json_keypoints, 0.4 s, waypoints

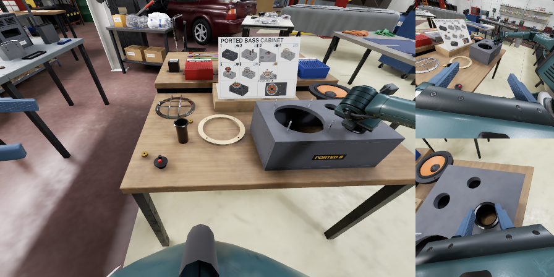R 562 -539 174, 38 -65 -66, -87 -50 -1, 46. L 325 279 373, 44 -87 -22, -90 -44 -5, 110. Base. Head -2 43. Camera 110 -1 534, 74 -3 -68, -4 -100 0
{"right": {"points": [516.2, -460.5, 253.4, 590.1, -522.2, 174.6, 533.0, -554.8, 174.0]}, "left": {"points": [273.0, 383.4, 399.4, 266.9, 250.4, 369.3, 383.7, 307.1, 376.1]}, "base": [0.0, 0.0, 0.000], "head": [-0.035, 0.744]}

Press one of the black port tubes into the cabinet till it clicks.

{"right": {"points": [515.8, -464.1, 234.1, 588.8, -523.4, 152.7, 532.0, -556.5, 152.4]}, "left": {"points": [274.8, 381.6, 399.7, 268.5, 248.7, 369.4, 385.4, 305.2, 376.0]}, "base": [0.0, -0.1, 0.000]}
